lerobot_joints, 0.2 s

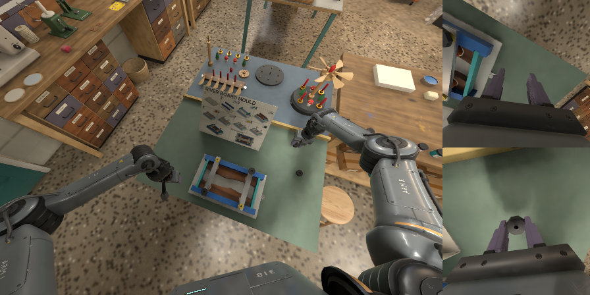R joints 64 48 -104 46 -53 9 -57, 492 -539 877, 1 0 -100, -49 -87 0, 34. L joints 63 41 -92 102 -74 -23 134, 401 193 952, 0 -1 -100, 26 97 -1, 46. Torso joints 597. Base. Head -12 67. Camera 217 -12 1706, 38 -8 -92, -20 -98 0
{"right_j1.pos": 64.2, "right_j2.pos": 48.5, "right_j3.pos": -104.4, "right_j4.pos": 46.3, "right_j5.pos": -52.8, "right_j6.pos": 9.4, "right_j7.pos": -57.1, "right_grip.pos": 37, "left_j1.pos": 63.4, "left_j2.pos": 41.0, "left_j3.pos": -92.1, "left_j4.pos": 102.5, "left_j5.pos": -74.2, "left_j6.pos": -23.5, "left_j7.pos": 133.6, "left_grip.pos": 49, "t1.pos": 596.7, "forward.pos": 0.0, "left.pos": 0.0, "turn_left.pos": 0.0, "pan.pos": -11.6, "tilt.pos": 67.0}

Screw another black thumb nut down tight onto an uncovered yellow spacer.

{"right_j1.pos": 66.1, "right_j2.pos": 51.1, "right_j3.pos": -104.9, "right_j4.pos": 56.2, "right_j5.pos": -53.8, "right_j6.pos": 5.2, "right_j7.pos": -59.6, "right_grip.pos": 0, "left_j1.pos": 63.4, "left_j2.pos": 41.0, "left_j3.pos": -92.1, "left_j4.pos": 102.5, "left_j5.pos": -74.2, "left_j6.pos": -23.5, "left_j7.pos": 133.6, "left_grip.pos": 49, "t1.pos": 596.7, "forward.pos": 0.0, "left.pos": 0.1, "turn_left.pos": 0.0, "pan.pos": -11.6, "tilt.pos": 67.0}
